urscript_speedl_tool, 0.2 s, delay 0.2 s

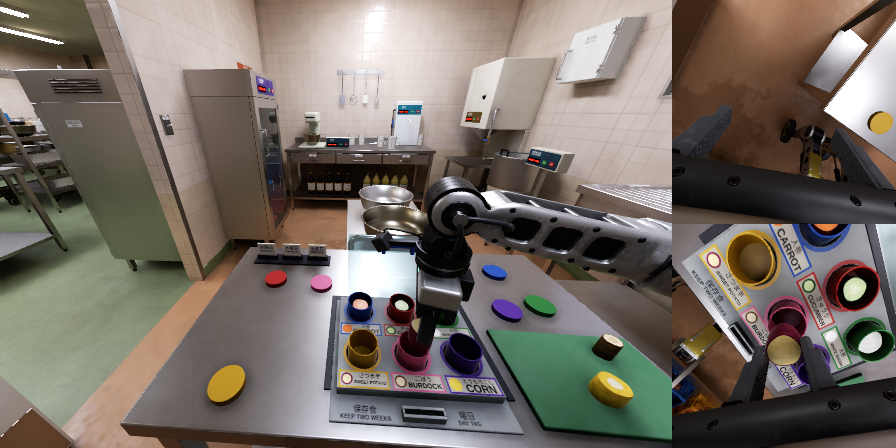R 144 312 254, 0 100 0, 32 0 95, 36. L -445 211 147, -5 99 13, 95 1 33, 110. Base. Camera 430, 0 45 89, 100 0 0

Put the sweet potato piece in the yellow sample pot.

speedl(in_tool([0.164, -0.027, 0.001, 0.00, 0.00, 0.00]), a=5) # right
rq_move(177) # right
speedl(in_tool([0.000, 0.000, 0.000, 0.00, 0.00, 0.00]), a=5) # left
rq_move(0) # left
set_base([0.000, 0.000, 0.00])
